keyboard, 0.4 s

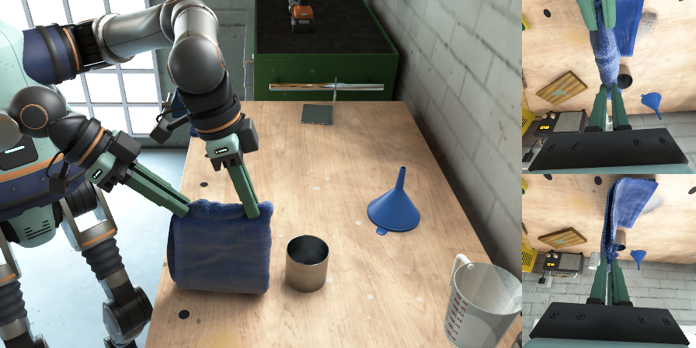R -119 446 540, 73 68 1, 0 -1 100, 7. L -12 447 540, 29 96 -1, 0 1 100, 8. Camera 652, 0 58 81, 100 0 0

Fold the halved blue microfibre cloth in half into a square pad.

R> d1 f43 s35 x3 L> f44 s33 x2
